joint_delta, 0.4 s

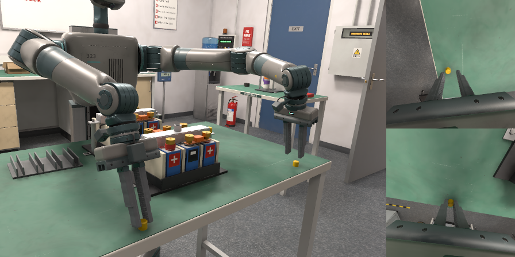R joints 96 8 -122 44 -70 53 20, 892 -98 20, 36 10 -93, -26 97 0, 17. L joints 95 38 -104 53 -93 91 -60, 746 489 50, -8 23 -97, -96 -26 1, 37. Torso joints 647. Base. Camera 1440 -287 378, -85 46 -26, 47 88 5

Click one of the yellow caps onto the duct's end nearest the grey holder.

R498499500496501501498483 L497491498478492491488500 B500500500
